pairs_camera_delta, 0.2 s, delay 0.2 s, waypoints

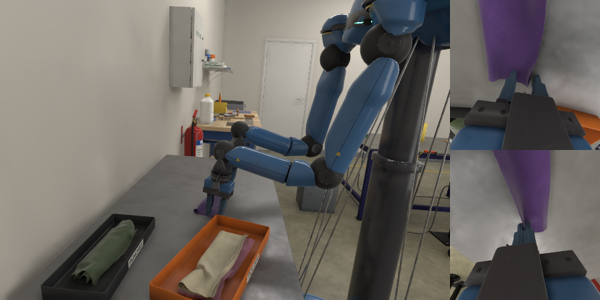R 23 132 1203, -17 95 27, -95 -23 21, 3. L -35 217 989, -15 95 28, 93 23 -29, 35. Base. Camera 469, 5 -97 -24

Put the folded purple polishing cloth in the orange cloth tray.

R: position x=-1 y=+0 z=+0 rotation rx=+0.1 ry=+0.2 rz=+0.1 grip=+2 | L: position x=-4 y=+3 z=+2 rotation rx=+0.1 ry=-0.2 rz=-0.1 grip=-13 | base forward=+0 left=+1 turn_left=+0.0
